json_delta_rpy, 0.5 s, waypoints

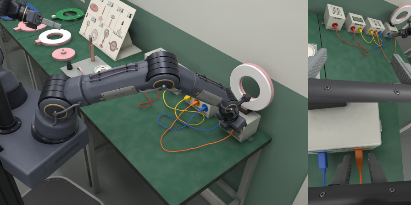R 528 -636 57, 41 -13 -90, -30 -96 1, 28. L 371 142 345, 58 -70 -42, -57 -72 40, 110. Base. Camera -419 -875 934, 65 43 -63, 57 -82 2

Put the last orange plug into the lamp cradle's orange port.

{"right": {"position": {"x": 2.6, "y": -0.1, "z": 0.5}, "rotation": {"roll": -0.1, "pitch": 0.0, "yaw": -0.1}}, "left": {"position": {"x": 0.6, "y": -0.1, "z": -0.1}, "rotation": {"roll": 0.0, "pitch": -0.1, "yaw": 0.0}}, "base": {"forward": -0.1, "left": 0.1, "turn_left": 0.0}}
